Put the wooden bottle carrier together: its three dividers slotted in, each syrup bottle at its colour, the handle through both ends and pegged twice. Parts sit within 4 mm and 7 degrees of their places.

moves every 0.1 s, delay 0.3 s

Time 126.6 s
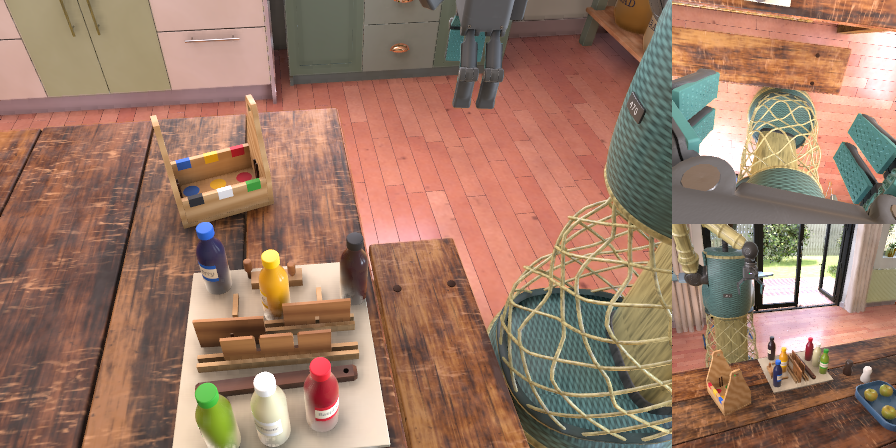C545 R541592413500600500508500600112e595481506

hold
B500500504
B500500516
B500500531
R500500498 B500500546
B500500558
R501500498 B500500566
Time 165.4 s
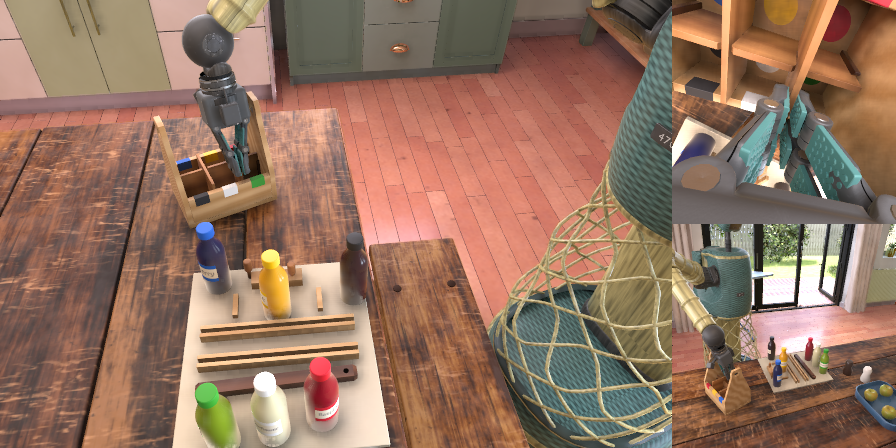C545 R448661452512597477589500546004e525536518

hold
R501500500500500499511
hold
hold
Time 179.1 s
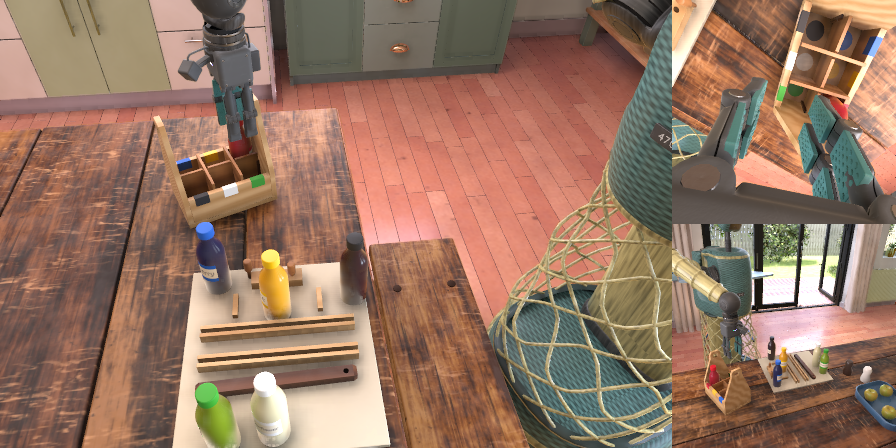C545 R454632441499600500455499589043e531527521

R515503448500500499500e492498462
R516503447e493499461
R516503448e495499461
R516503448e496500460
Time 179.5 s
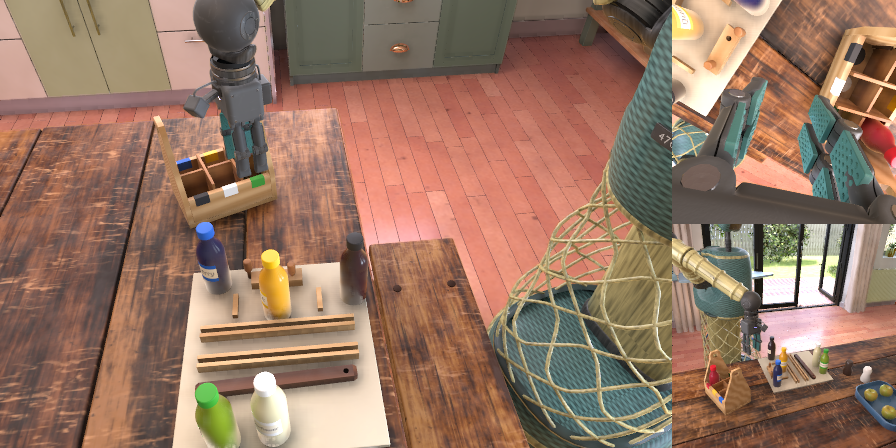C545 R460634419499600501455499589044e527526505

R515502448e497501460
R515503451e497502462
R513503457
R511502466
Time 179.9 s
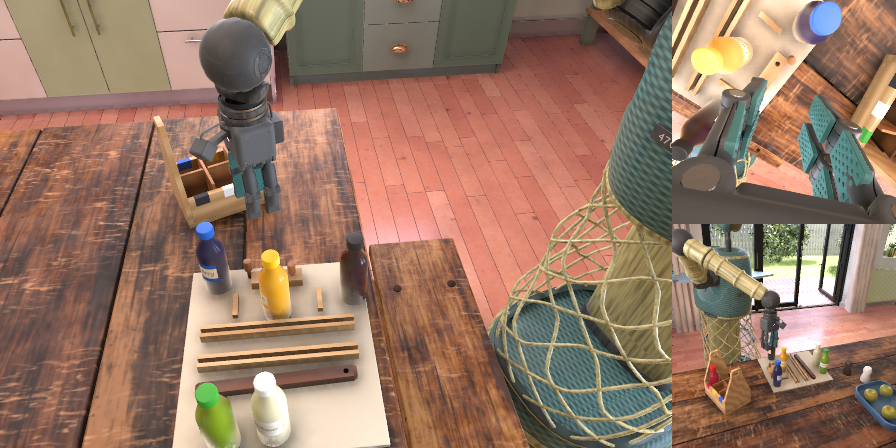C545 R467635396500600501455499589043e525525487

R507502478
R503500488
R501500496
hold
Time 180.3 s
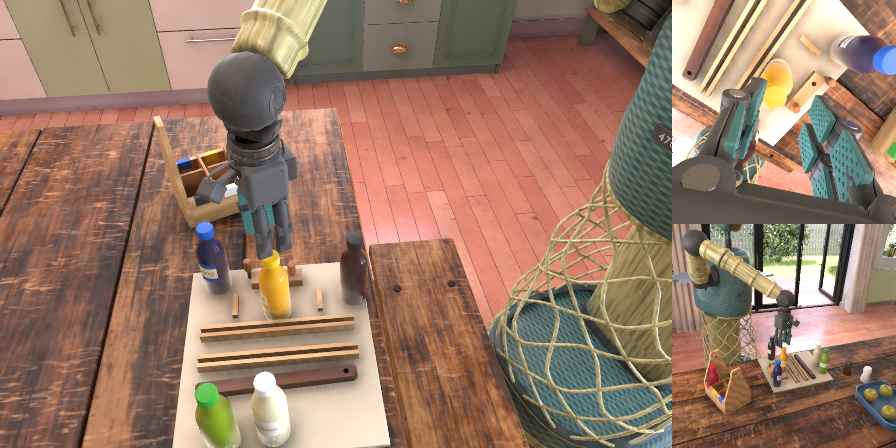C545 R471636381500600501455499589044e525526474

hold
hold
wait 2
R500500501
hold
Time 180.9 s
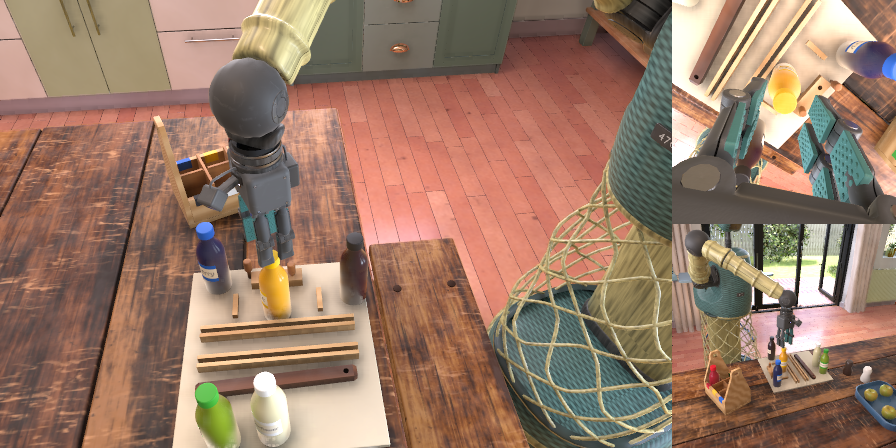C545 R471636380500600500455499589044e525526474

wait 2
R500504500
R500510500
R500518500
R500522500e493512498
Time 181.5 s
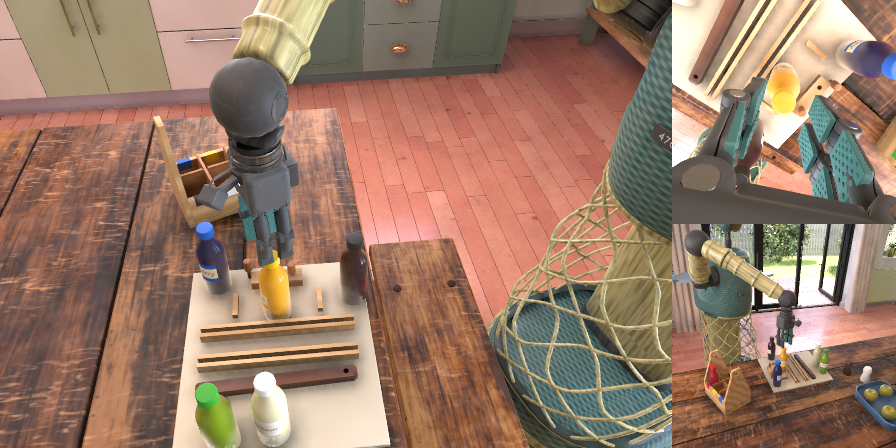C545 R471636380500600500455499589044e525526474

R501520500
R501514500
R500506500
hold
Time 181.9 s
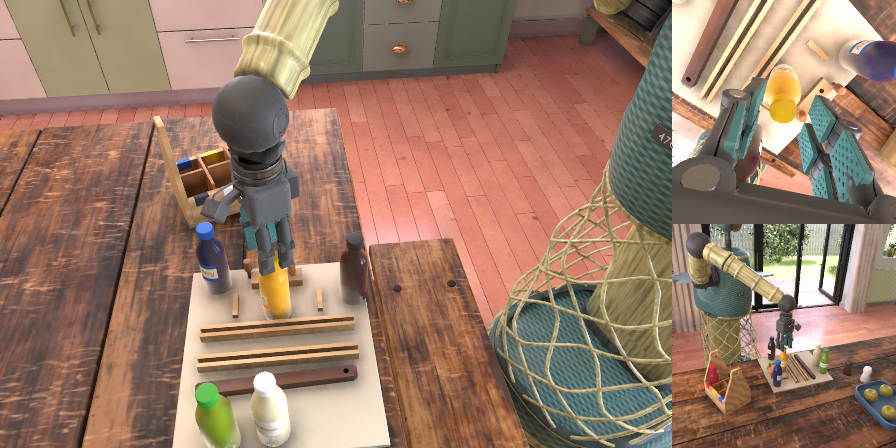C545 R471644380500600501455499589044e522530473

hold
R500500500500499500477
hold
R501499499
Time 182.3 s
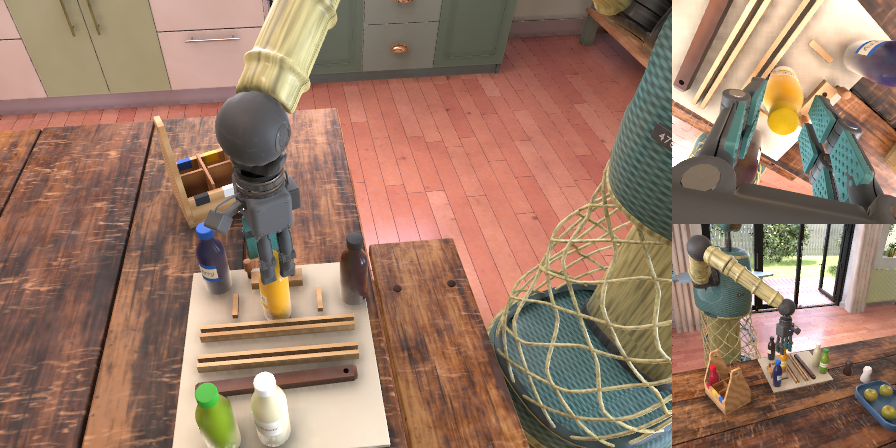C545 R471647380500600500455499589044e522531472

hold
hold
R500494500
R500486501499500499496
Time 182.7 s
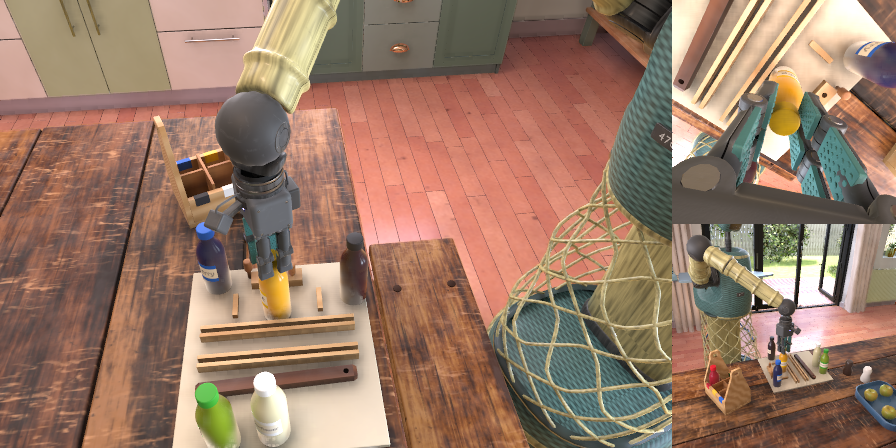C545 R471647380499600501454499589024e522531472

R499474504
R496464510e507486514
R490464522e507487524
R484471536e505491532
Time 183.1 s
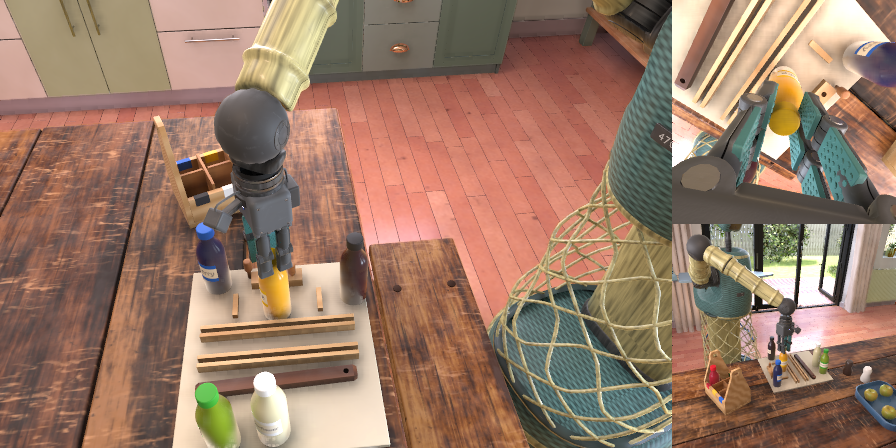C545 R471644381500600500454500589024e523529474

R479480545e503495537
R478486548e502498537
R478489548e502500536
R478490548501500501500e503502535
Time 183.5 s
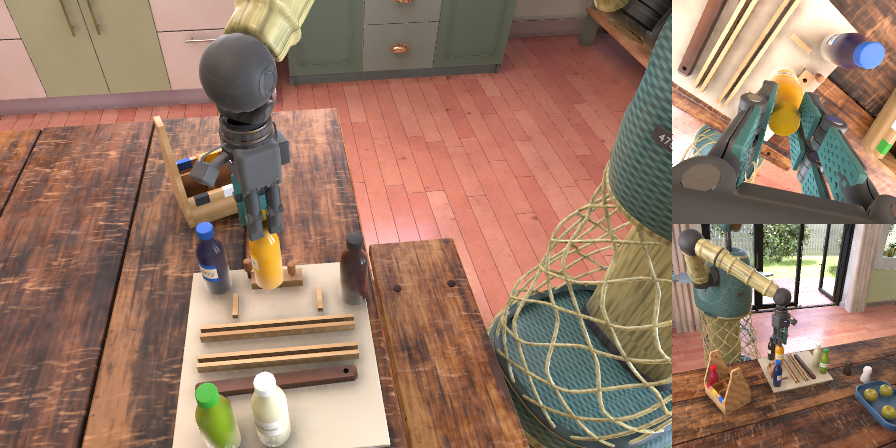C545 R466631392500600500454500589024e525525487

R478490548e503503534
R478490549e504504533
R478490549e504504532
R479491548e504505530
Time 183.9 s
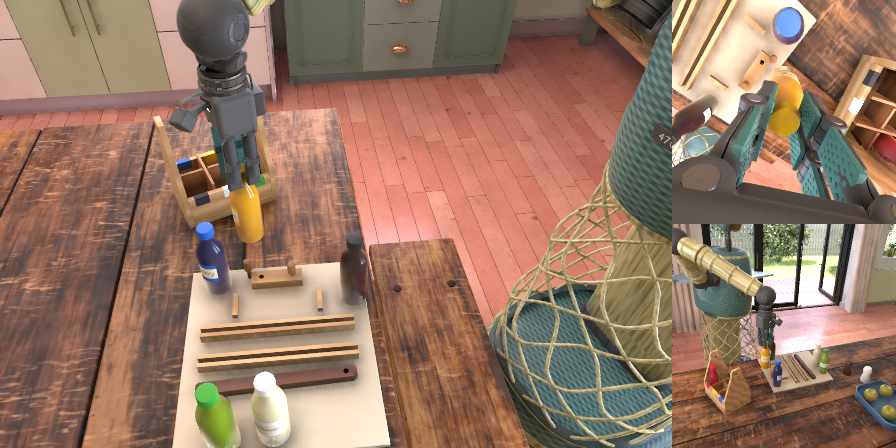C545 R456627413500600500454500589024e526525502

R479490547e504505528
R478490548e505506527
R478490548e505507525
R479492547e504508523
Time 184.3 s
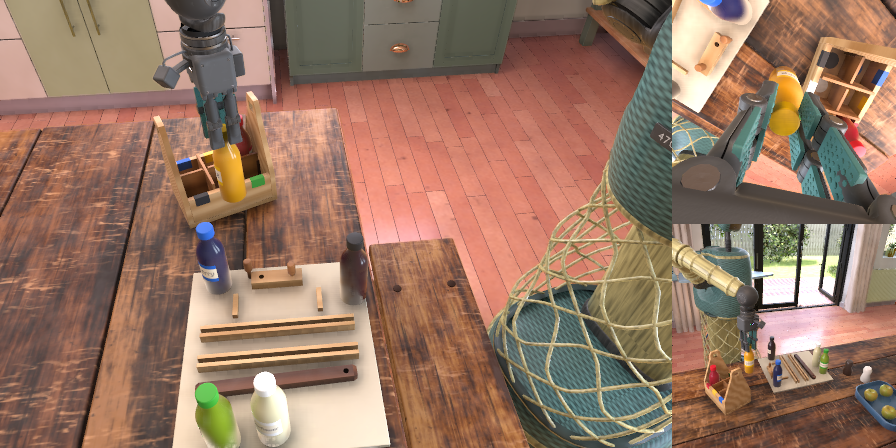C545 R447623434500600500454500589024e528528516

R482498542e502508519
R484504535e500509515
R490509521
R496510508
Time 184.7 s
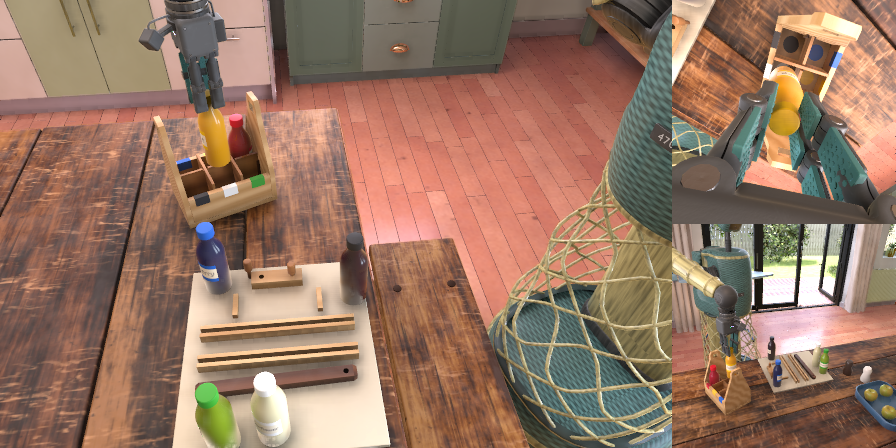C545 R438620455500600500454500589024e530531526

R501506501
R502500499
hold
hold
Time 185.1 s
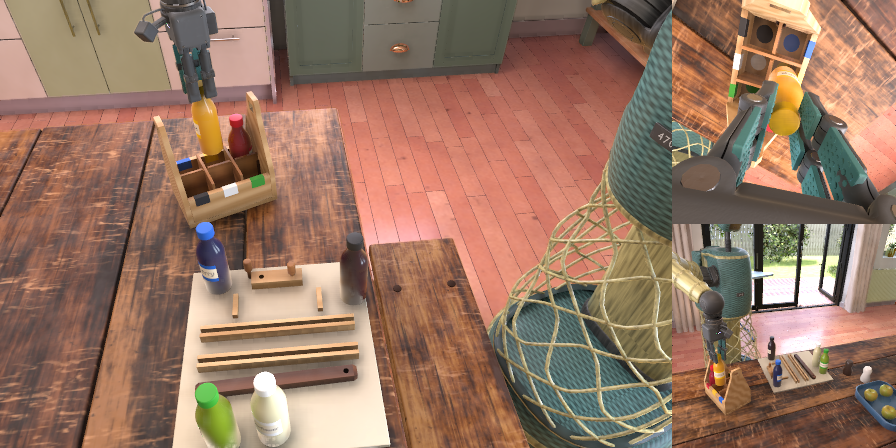C545 R434625463500600500454500589024e529534528

hold
hold
R501497499
R501497498
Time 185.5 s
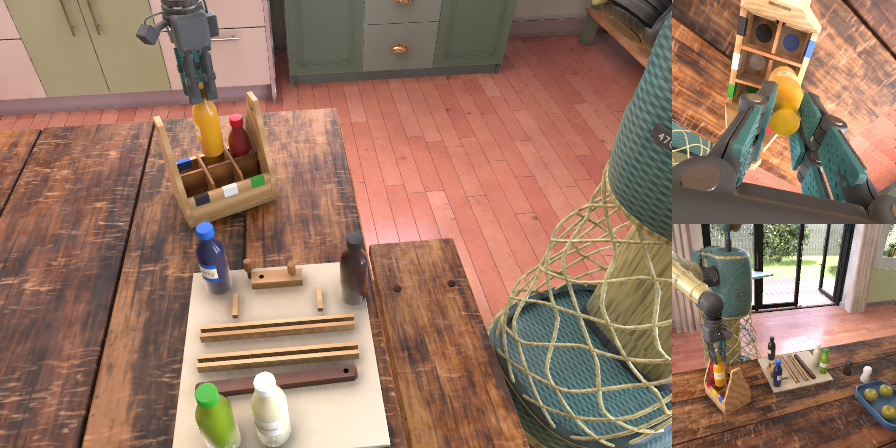C545 R434625463500600500454500589024e529534528

hold
hold
hold
R501502500
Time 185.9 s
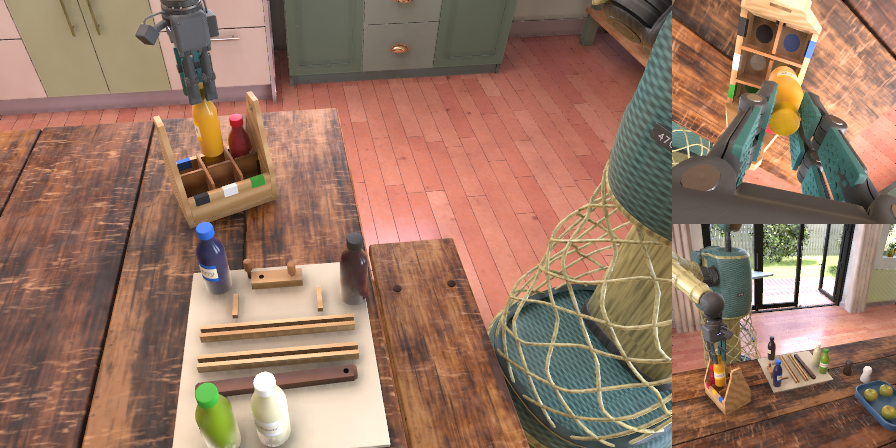C545 R434625463500600500454500589024e529534528

R501507500500501500500
R501514500
R501519499500500501500
R501527499e494512500
R501531499e492515500
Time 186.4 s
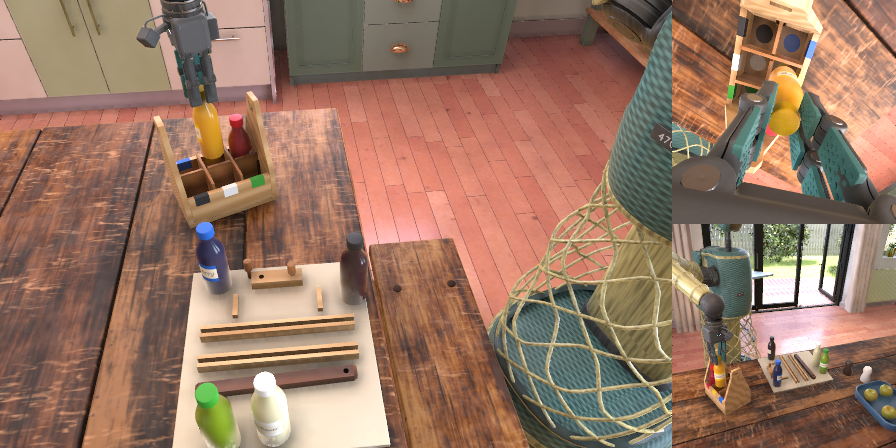C545 R434628463500600500455500589024e529535528

R501528500
R501521500
R502513500
R501508499
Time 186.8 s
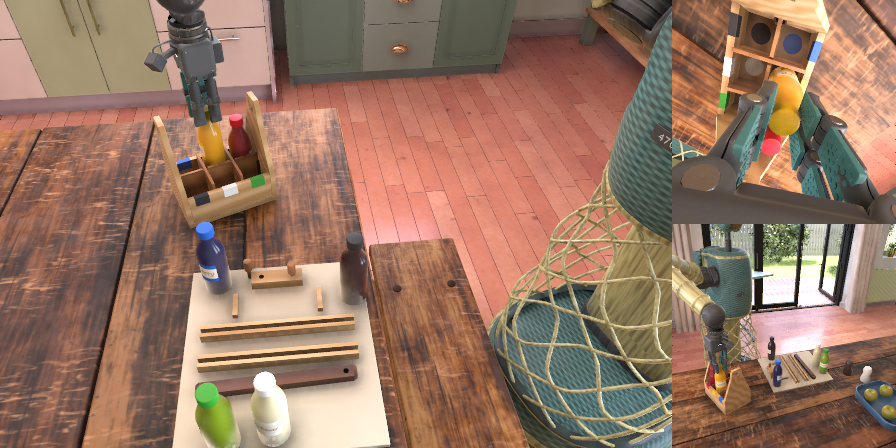C545 R434640463499600501454499589024e526540528

hold
hold
R501499500
hold
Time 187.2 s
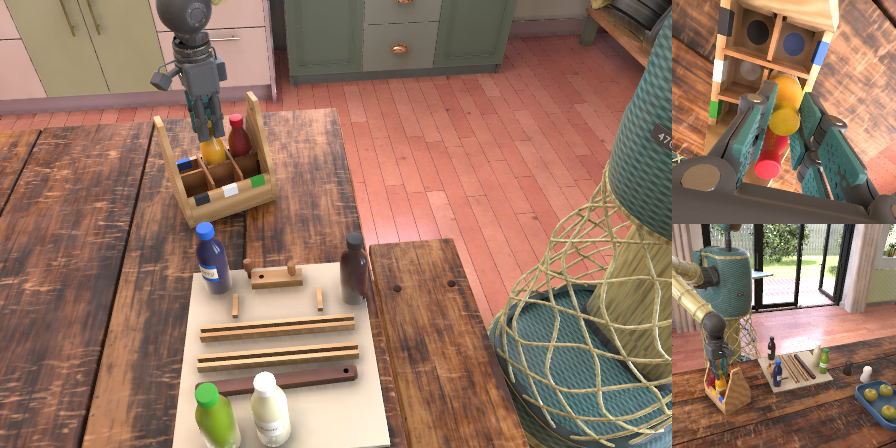C545 R434646463499600500454499589024e525541527

R501500500500500500523
hold
hold
hold
hold
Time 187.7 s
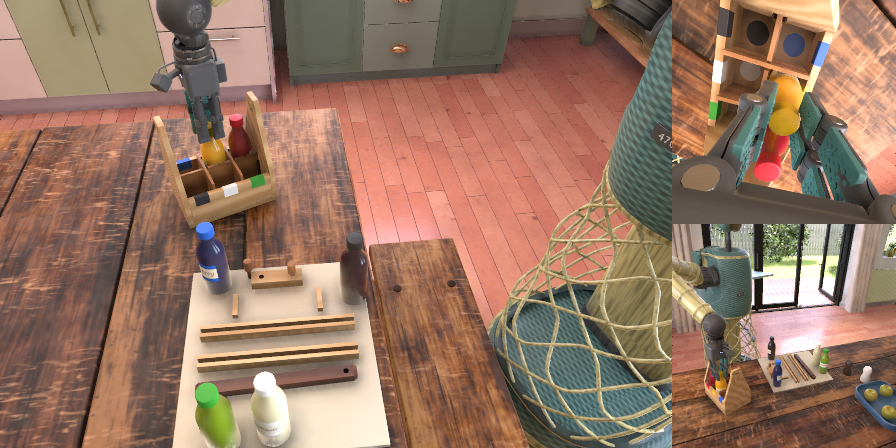C545 R434646463499600500454499589038e525542527

R501494499
R501487499
R501476497
R502469492500500500496e504490498
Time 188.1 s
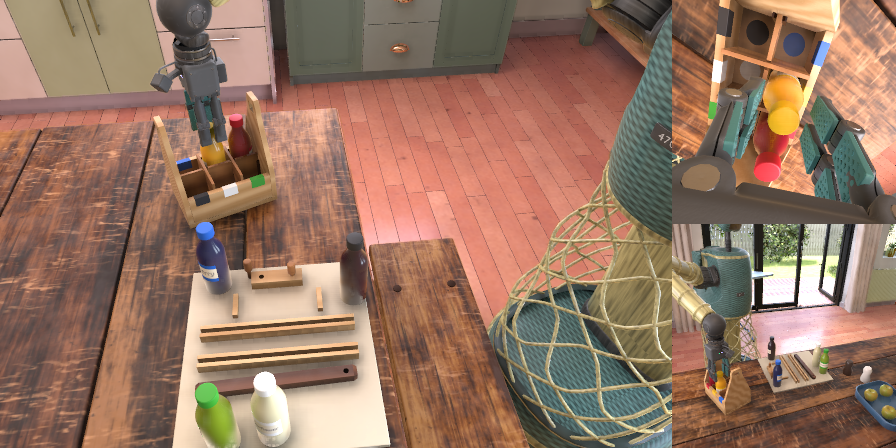C545 R434646463499600500454499589047e525541527

R504471477e501489489
R506480462e497490478
R507490451e493492469
R508498448e491495465
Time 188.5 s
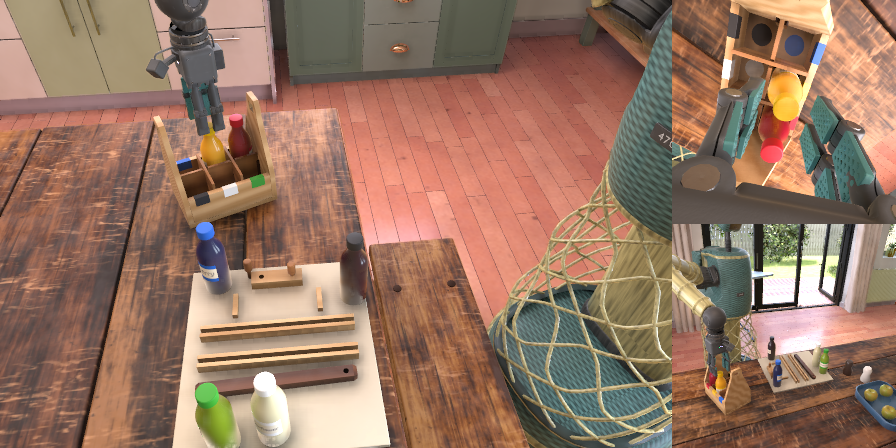C545 R435637462499600500454499589045e527538527

R509502446500500499500e491497463
R509503447e491500463
R509504446e492501463
R509504446e493501462
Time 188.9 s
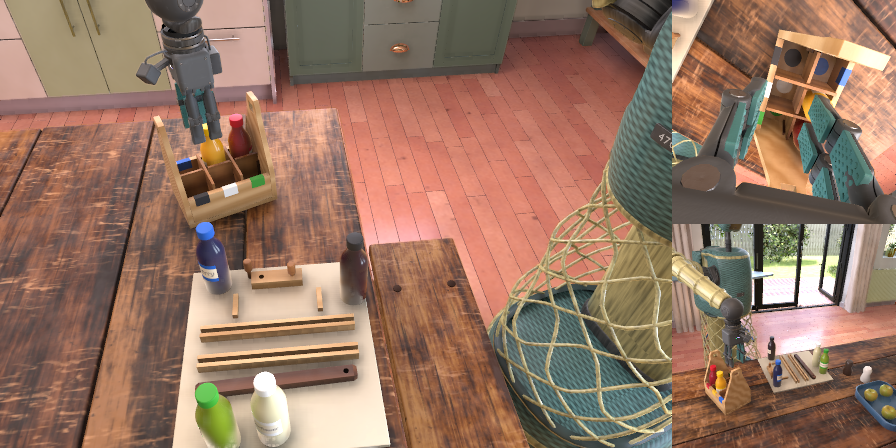C545 R438633440499600501454499589043e523534511

R509504446e494502461
R509504448e494504461
R508504452e496504464
R507503459e496505469
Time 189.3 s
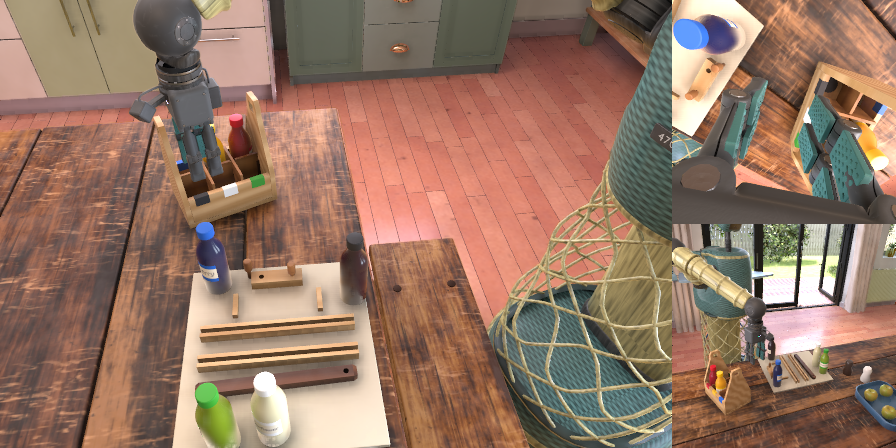C545 R441634417500600501454499589043e520535494

R505502471
R503501482
R502501492
hold
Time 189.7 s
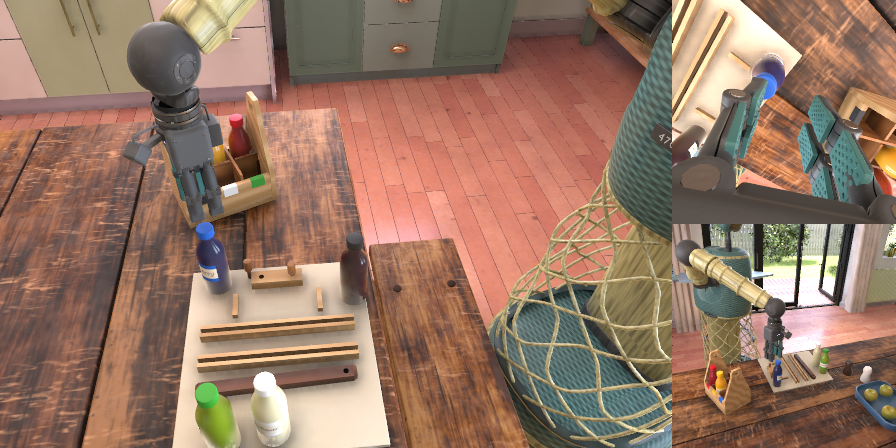C545 R444636400500600501454499589043e519536483

hold
hold
hold
R500500500
R500500501
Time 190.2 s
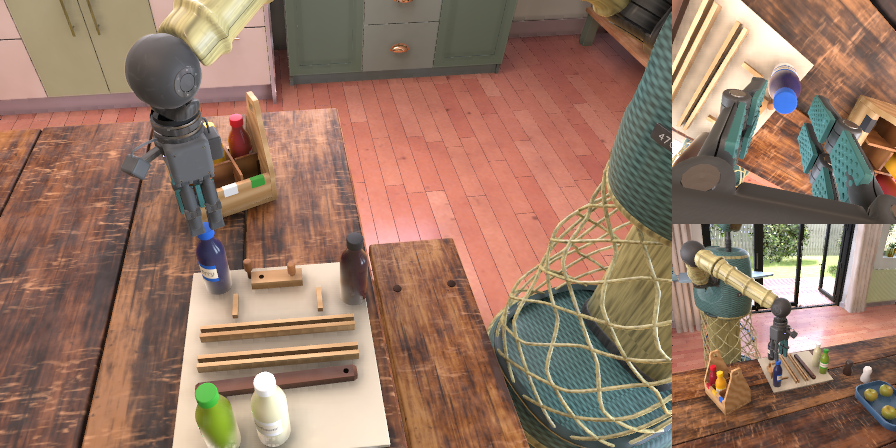C545 R444636395500600500454500589043e519537479

hold
hold
R500500500
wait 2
R500504500
R500510500
R500518500
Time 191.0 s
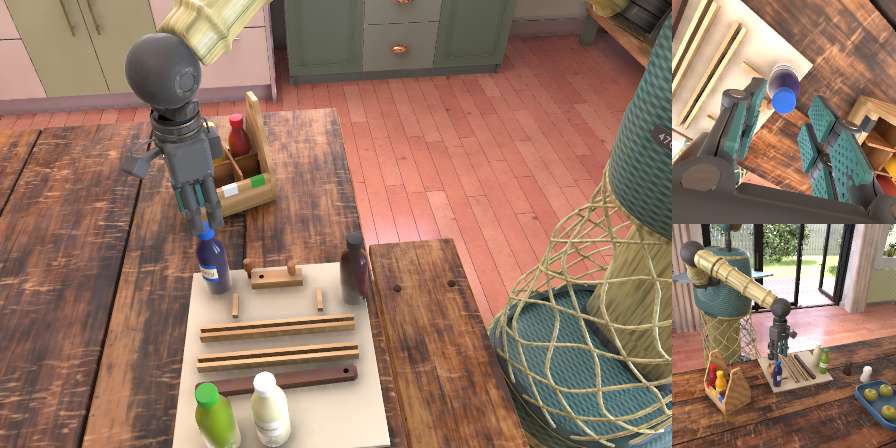C545 R444636395500600500454500589043e519537480

R500522500
R501519499
R501513499
R501506500
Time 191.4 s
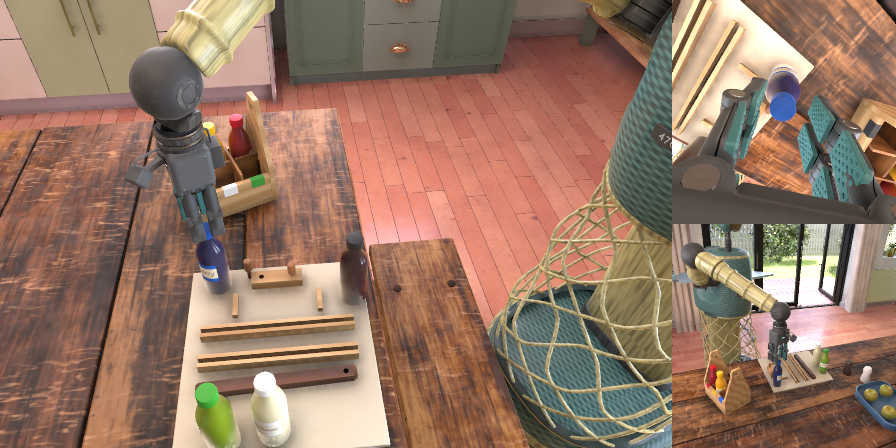C545 R444643395500600500454500589043e517539478

hold
hold
R500499500500500500478
hold
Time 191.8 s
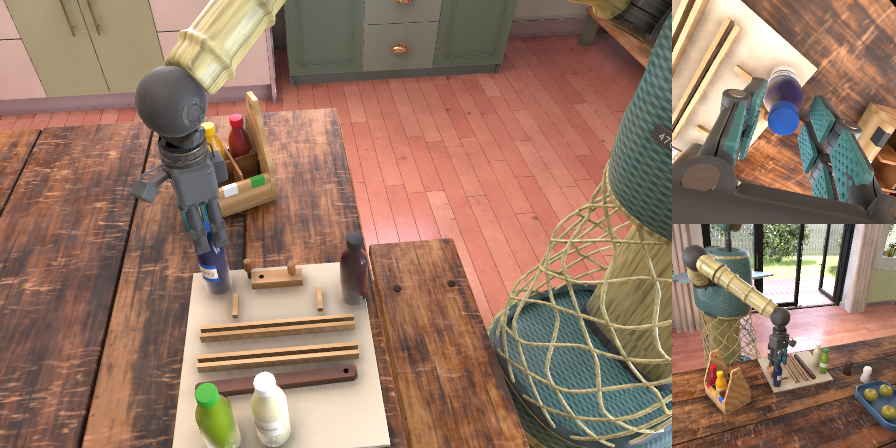C545 R444647395500600500454500589043e517541478

hold
hold
R500499499
R500494499500500500496
R501486500e501497504
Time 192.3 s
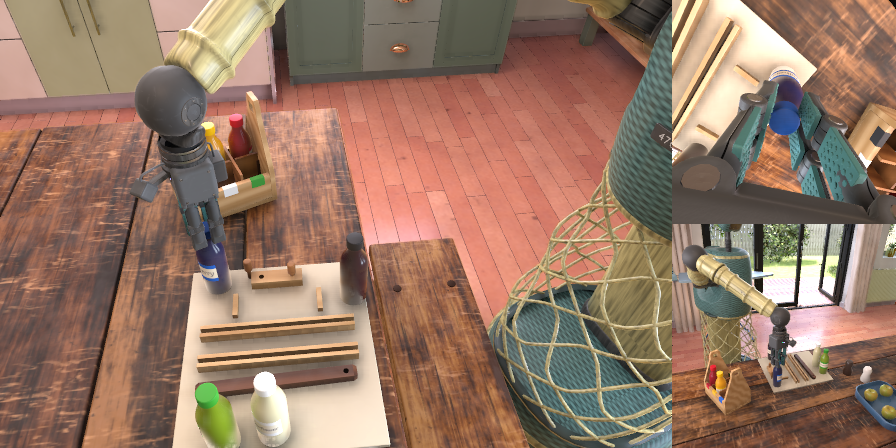C545 R444647395500600500454500589024e517541478

R501472501
R500460502
R499449504
R497445508e510479512
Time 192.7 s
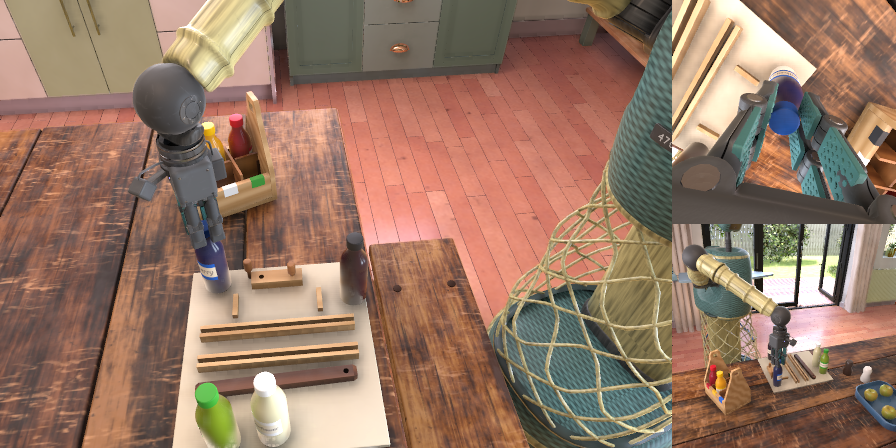C545 R444644395500600501454499589024e518539479

R495446516e509482516
R493450522e509483518
R491453527e510485520
R489456532e509487522
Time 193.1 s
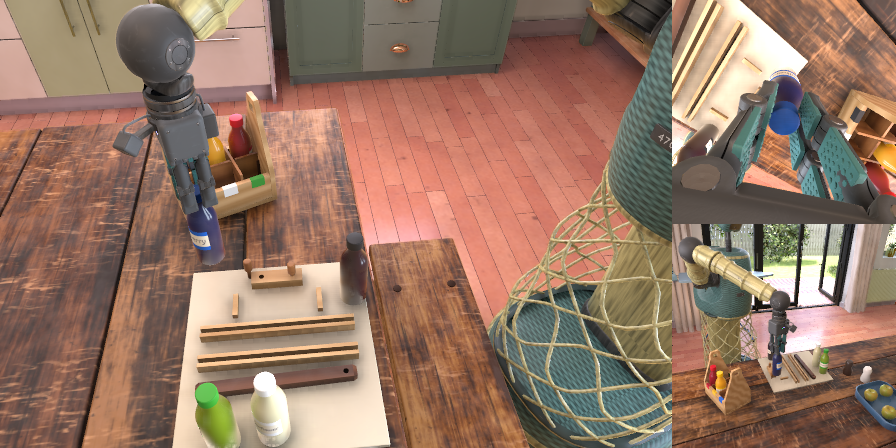C545 R443625397500600500454500589024e521532482

R488461538500500501500e508490525
R486465541
R485472545
R485476546
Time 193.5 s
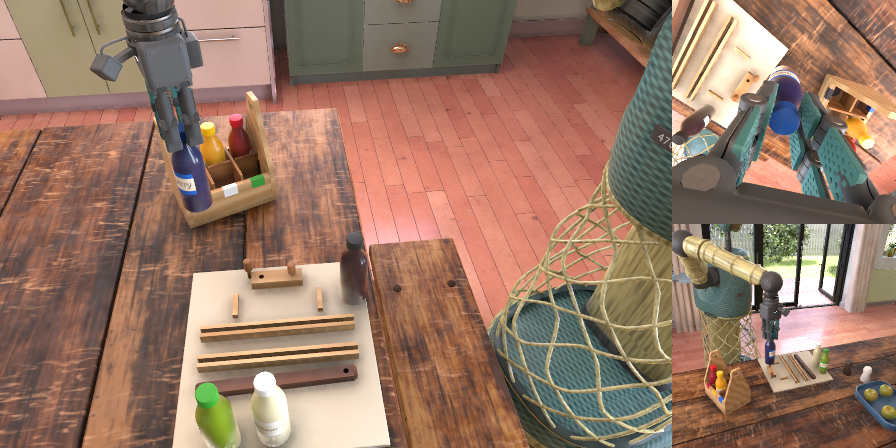C545 R439604411500600500454500589024e526525493

R484481549e504501528
R484487550500500501500e503504529
R484499549e501508528
R485511547
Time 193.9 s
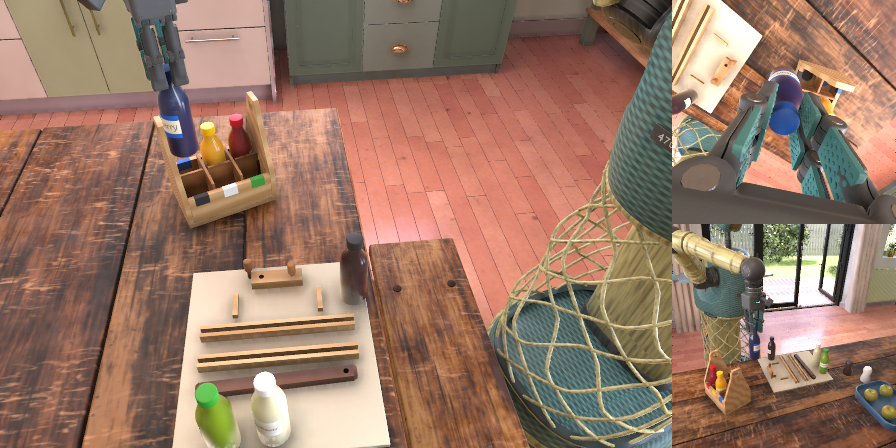C545 R433593430499600500454500589024e528523504

R487527538500500500500
R491538528
R495543516
R498539508e494516509
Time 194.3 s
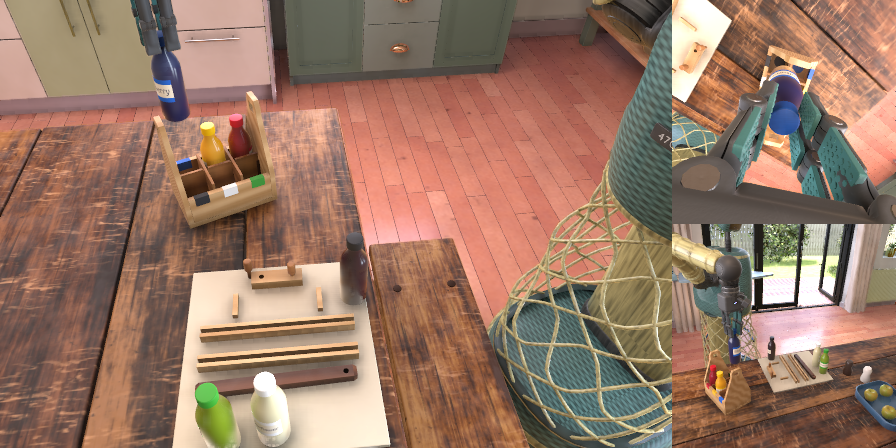C545 R426595451499600500454500589024e528528515

R501530503
R501519500
R501517499
R501519499
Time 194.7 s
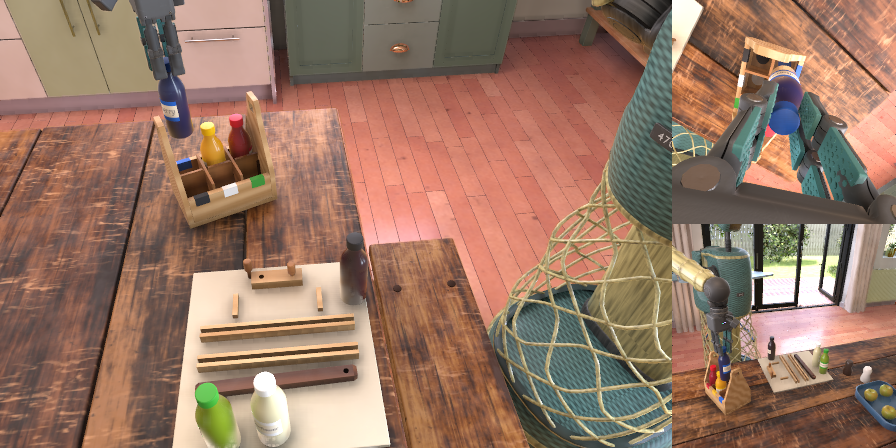C545 R424613458499600500454500589024e526534519

R501518500
R501513500
R502505500
R502499499
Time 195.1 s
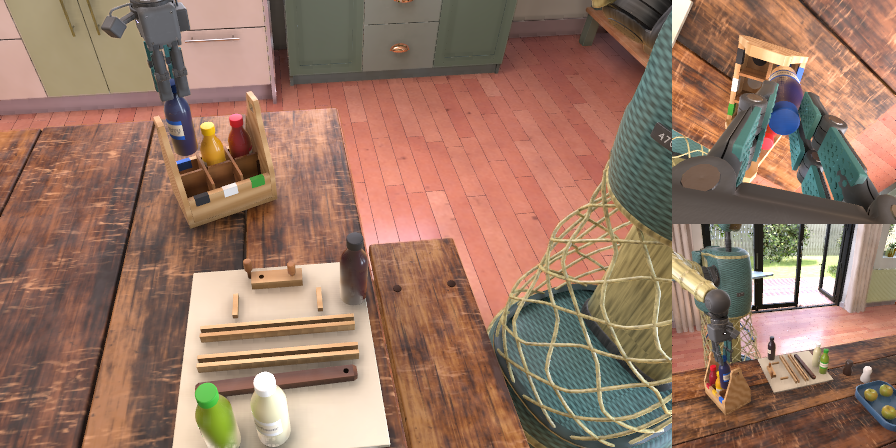C545 R423622458499600500454500589024e524537519

R501497499
hold
R500498499
R498501498500500501500
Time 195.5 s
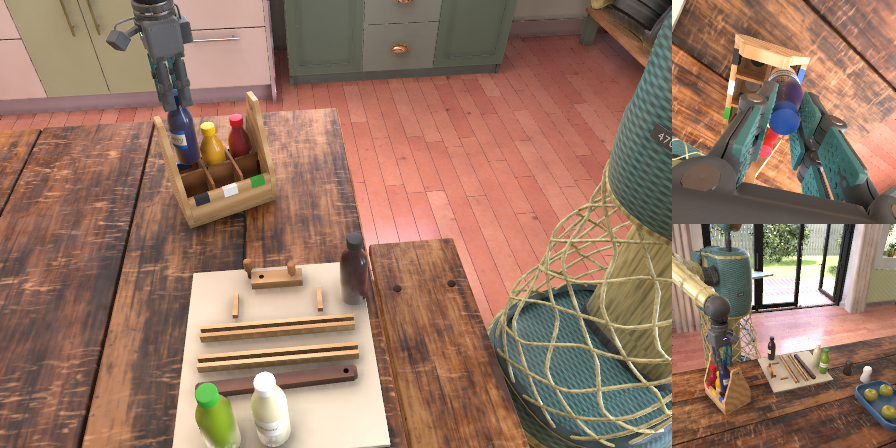C545 R424625458499600500454500589024e524538519

R497505497
R497512497e496509499
R499519498
R500527499
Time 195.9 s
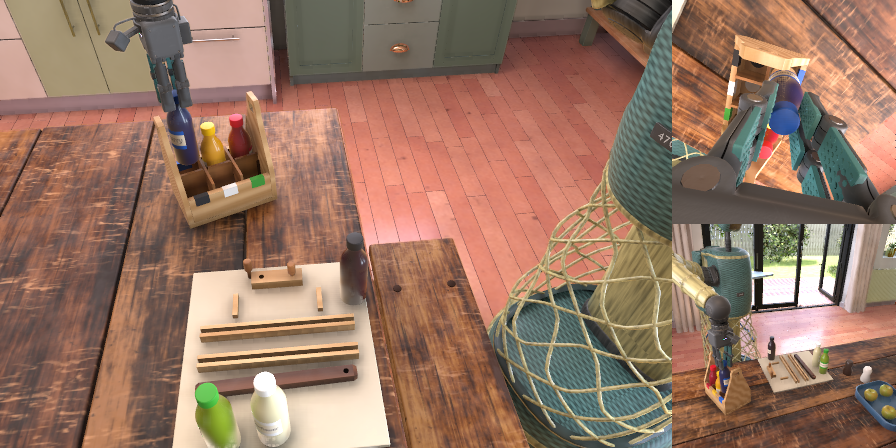C545 R423626458498600500454499589024e523538518

R501531499
R501528499
R501522500
R501514500e497509501
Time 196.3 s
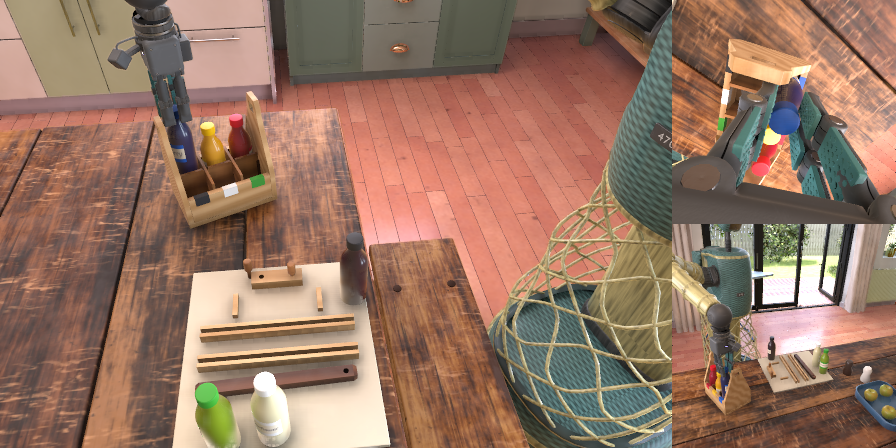C545 R422636457498600500454499589024e521543517

R501508500
R501503500
hold
hold
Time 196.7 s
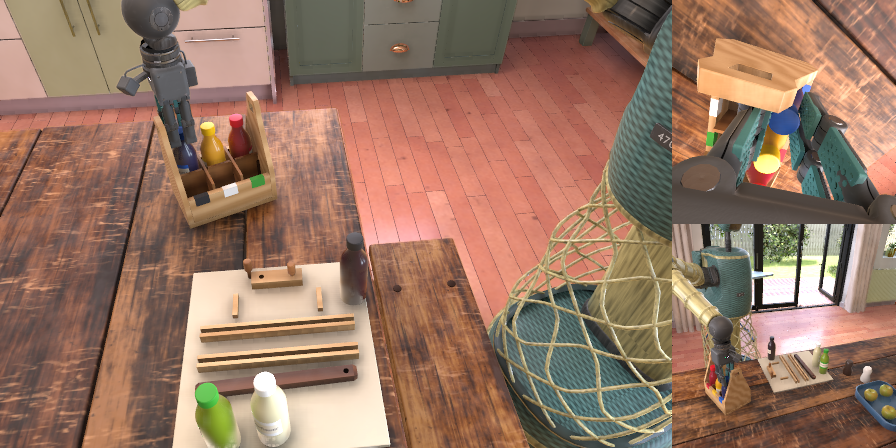C545 R422645457498600500454499589024e519546517

R501501500500500500523
hold
hold
hold
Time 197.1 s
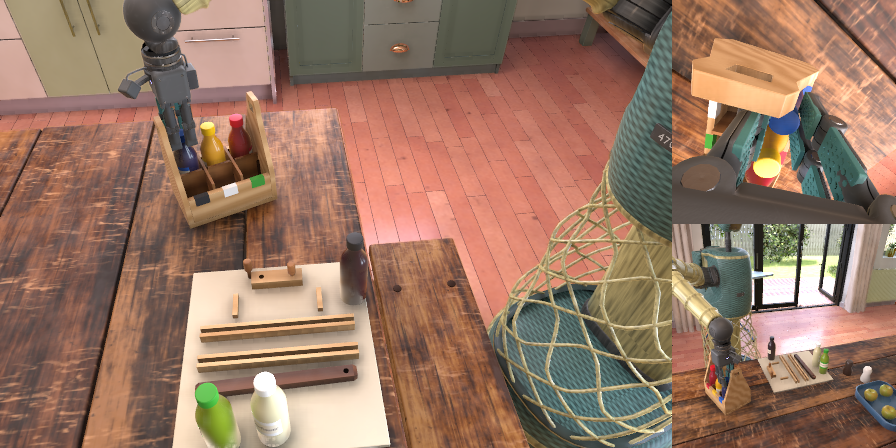C545 R422646457498600500454499589030e519547517

R500496499
R500491499
R501480499
R501468499
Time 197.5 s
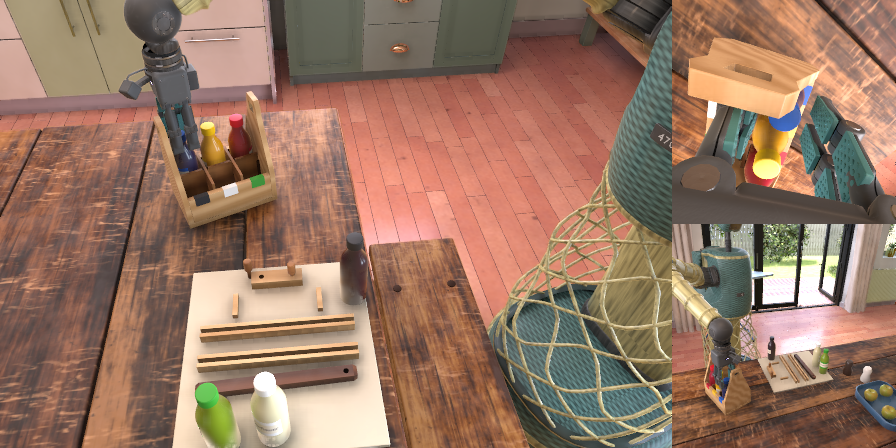C545 R422646457498600500454499589047e519547517

R501457498
R501449497e508482501
R503449490500500500496e507482497
R507455479e505482489
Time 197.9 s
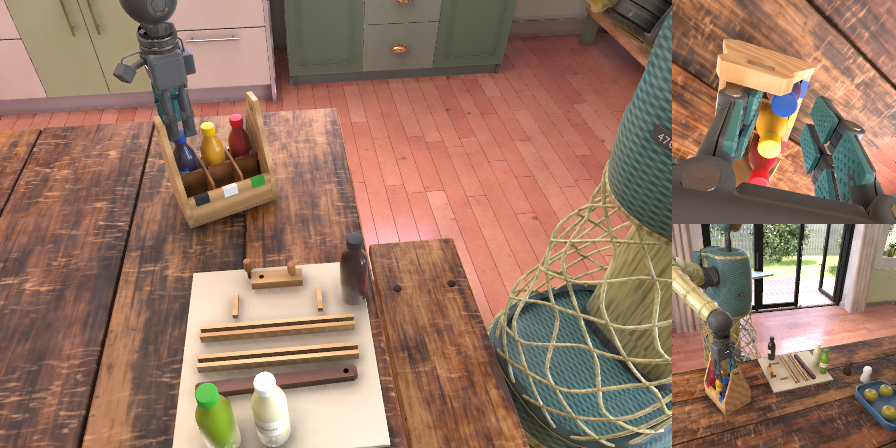C545 R422634457498600499454499589047e522541517

R510468465e502484480
R513485454e497490473
R514498448e496494470
R514506447500500499500e494498468
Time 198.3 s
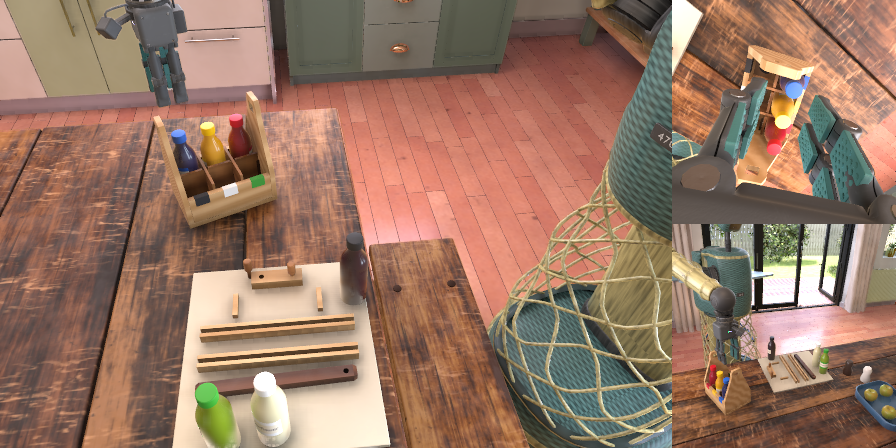C545 R424615448498600499454500589043e524534514

R514509448e494500467
R515511448e494501467
R515510448500500500500e495502466
R515509448e496502465
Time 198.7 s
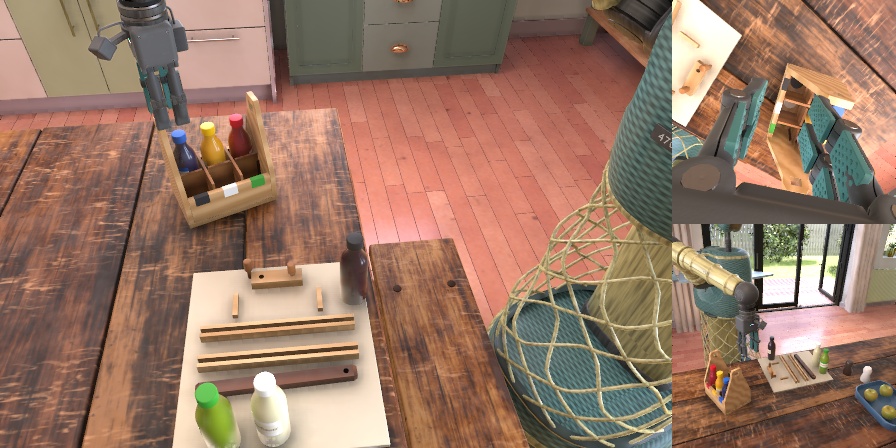C545 R430616426499600500454500589043e522532500

R515511448e496504464
R514511448500500500500e496505463
R514510448e497506462
R514510448e498508462
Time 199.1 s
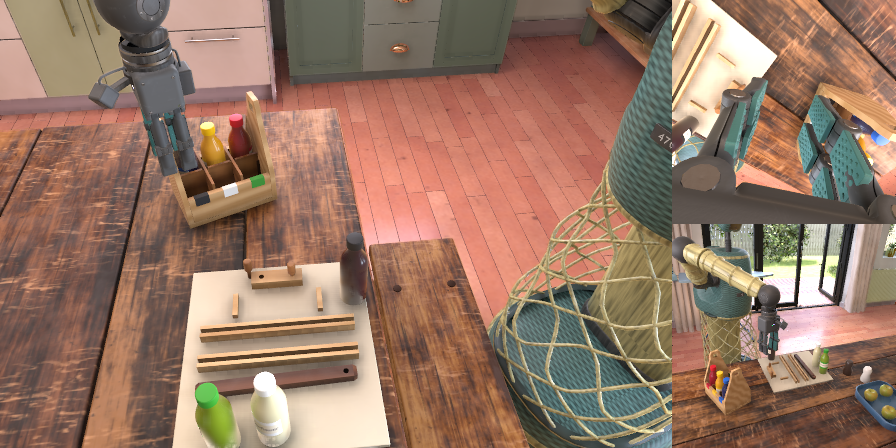C545 R436621404499600500454499589043e520533485

R515510448
R515510449500500499500
R514509448
R514510448e502514460
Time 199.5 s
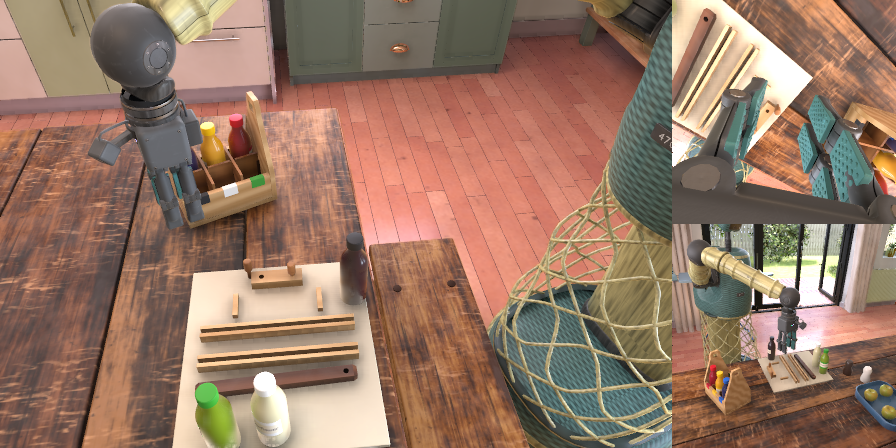C545 R442626382499600501454499589043e520536468

R514510448e503516461
R515510449e505517459
R515510448e507518457
R515511448
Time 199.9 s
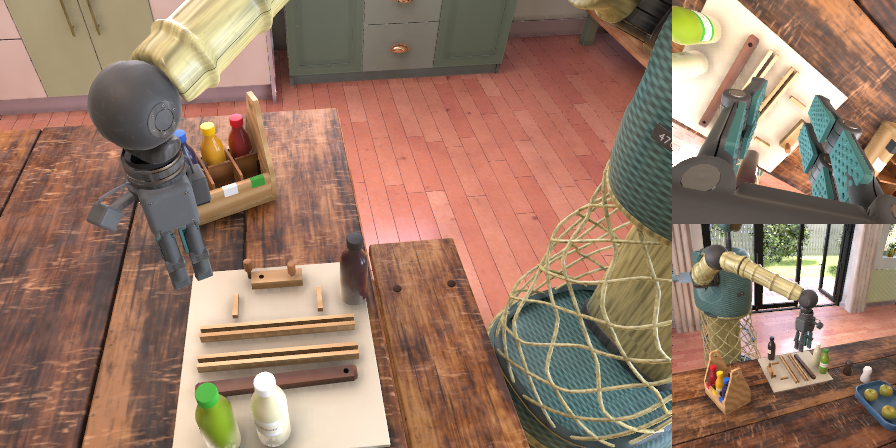C545 R447630359500600501454499589043e521542450

R513510452
R512509456
R509506465
R507505477
